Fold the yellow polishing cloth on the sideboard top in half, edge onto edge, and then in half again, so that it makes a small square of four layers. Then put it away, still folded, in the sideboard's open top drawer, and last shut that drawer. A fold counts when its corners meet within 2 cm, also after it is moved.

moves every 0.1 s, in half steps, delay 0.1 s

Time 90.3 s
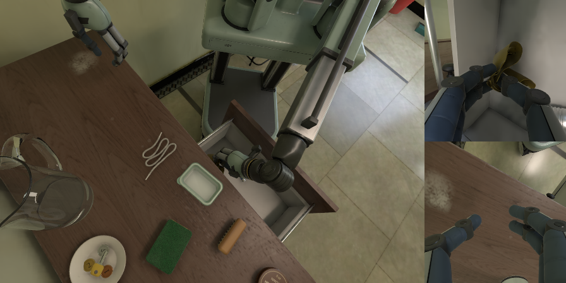C568 R447605348502600500594498467036t500473646i512526646m488526646e465552362 L527661299462585537560553440000t500507647i512494648m488493647e564606297

L502528485471504473500
L505518482467500471500
L505512485467498471500
L503506489469498473500
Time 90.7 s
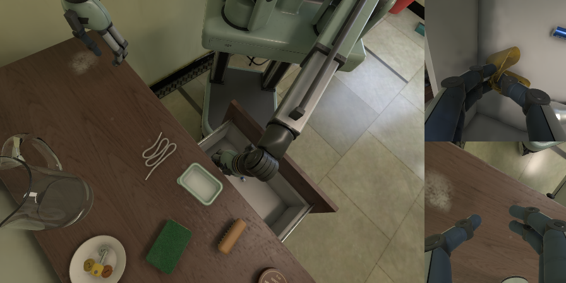C568 R447605348502600500594498467036t500473646i512526646m488526646e465552362 L528667296477595523565533432000t500507647i512494648m488493647e556605302

L502502492472498475500
L501500494482498483500
hold
hold
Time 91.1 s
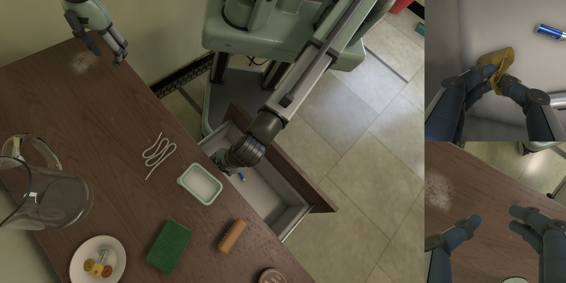C568 R447605348502600500594498467036t500473646i512526646m488526646e465552362 L528667295490599509569514429000t500507647i512494648m488493647e550604309

hold
hold
L504492507505496492500
L507488515510492486500
